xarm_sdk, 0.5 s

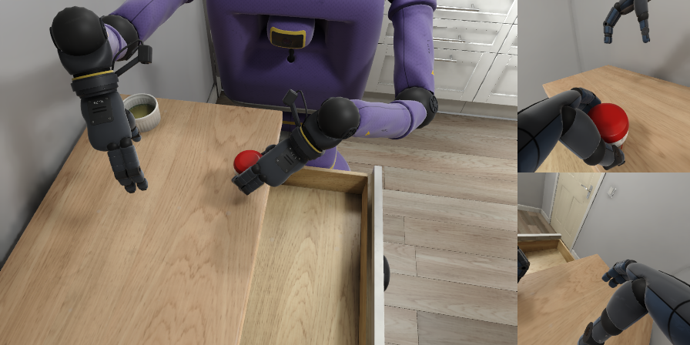R 689 -198 1072, -5 9 -99, 94 35 -1, 83, tips 17 -11 104, 26 92 107, 7 92 107. L 595 -30 952, -26 -56 -79, -91 41 1, 55, tips 17 -3 106, 26 -73 107, 7 -73 107. Camera 1070 81 1575, -60 -12 -79, -17 99 -2
right.set_servo_cartesian([688.9, -198.5, 1071.5, -179.3, -5.8, 110.2])
right.set_gripper_position(850)
right.move_thumb(16.7, -10.9, 104.2)
right.move_index(26.3, 91.8, 106.6)
right.move_middle(7.2, 91.8, 106.6)
left.set_servo_cartesian([595.0, -29.9, 952.5, 179.5, -37.8, -113.8])
left.set_gripper_position(563)
left.move_thumb(17.1, -3.0, 106.0)
left.move_index(26.3, -73.3, 106.8)
left.move_middle(7.2, -73.3, 106.8)

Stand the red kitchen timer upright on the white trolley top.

right.set_servo_cartesian([698.7, -207.0, 1062.4, -179.8, -2.3, 111.7])
left.set_servo_cartesian([657.4, -144.0, 944.4, 180.7, -37.9, -87.3])
left.set_gripper_position(414)
left.move_thumb(17.8, -30.6, 103.7)
left.move_index(26.3, -53.1, 102.6)
left.move_middle(7.2, -63.1, 105.5)
